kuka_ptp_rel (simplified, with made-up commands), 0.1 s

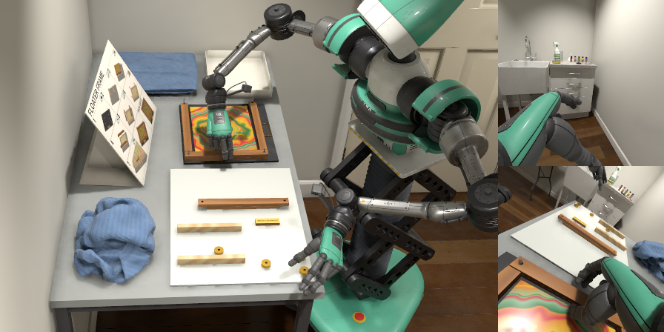R joints 69 76 -81 101 118 -53 -59, 432 -266 41, -11 7 -99, 35 94 3, 36, tips 15 20 125, 24 71 126, 6 71 125, -10 40 66, -21 39 60. L joints 88 74 -104 123 4 -82 153, 550 354 152, 74 -1 -67, -28 -91 -30, 96, tips 15 12 123, 24 -106 124, 6 -106 126, -10 -40 67, -21 -39 59. Torso joints 237. Base. Camera 1194 1164 1300, -40 -67 -63, -89 46 7

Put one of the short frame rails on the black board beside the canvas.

R: PTP_REL {A1 1.00, A2 -0.04, A3 0.67, A4 1.22, A5 -0.80, A6 -0.78, A7 2.31}
R: GRIP(36.6)
R: SET_thumb({thumb_x -1.0, thumb_y 0.9, thumb_z 0.0})
L: PTP_REL {A1 -0.01, A2 0.06, A3 -0.01, A4 0.01, A5 -0.02, A6 0.05, A7 0.02}
L: GRIP(95.6)
